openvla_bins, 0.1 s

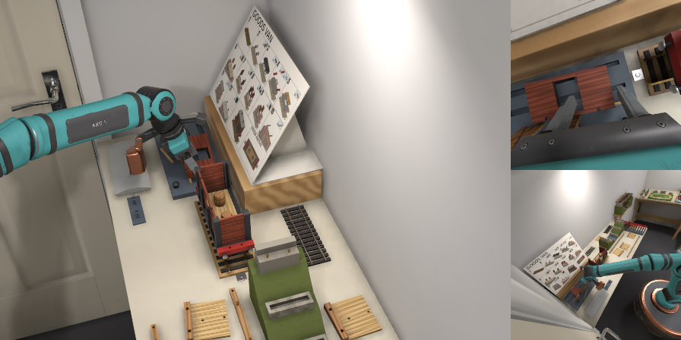R -164 -23 1840, 39 63 67, 23 64 -73, 74. Base. Camera 1243, -4 -75 -66

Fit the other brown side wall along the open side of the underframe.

127 129 129 128 128 128 171 128 128 128
